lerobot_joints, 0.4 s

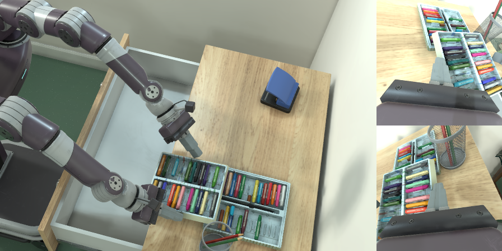R joints 12 52 10 63 78 17 103, 751 -277 232, 79 12 -60, 1 -98 -18, 0. L joints -18 71 -13 62 63 9 121, 756 -69 233, 74 -39 -55, -38 -92 14, 0. Torso joints 702. Camera 825 -794 1490, -8 54 -84, 97 24 7
{"right_j1.pos": 12.4, "right_j2.pos": 52.4, "right_j3.pos": 9.9, "right_j4.pos": 62.7, "right_j5.pos": 77.6, "right_j6.pos": 16.9, "right_j7.pos": 103.3, "right_grip.pos": 0, "left_j1.pos": -17.9, "left_j2.pos": 70.9, "left_j3.pos": -13.0, "left_j4.pos": 61.8, "left_j5.pos": 63.4, "left_j6.pos": 9.2, "left_j7.pos": 121.1, "left_grip.pos": 0, "t1.pos": 702.0}

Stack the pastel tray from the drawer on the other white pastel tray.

{"right_j1.pos": 12.0, "right_j2.pos": 54.4, "right_j3.pos": 13.3, "right_j4.pos": 57.9, "right_j5.pos": 84.5, "right_j6.pos": 18.2, "right_j7.pos": 97.3, "right_grip.pos": 0, "left_j1.pos": -18.0, "left_j2.pos": 75.3, "left_j3.pos": -13.7, "left_j4.pos": 58.0, "left_j5.pos": 76.6, "left_j6.pos": 9.6, "left_j7.pos": 108.4, "left_grip.pos": 0, "t1.pos": 702.2}
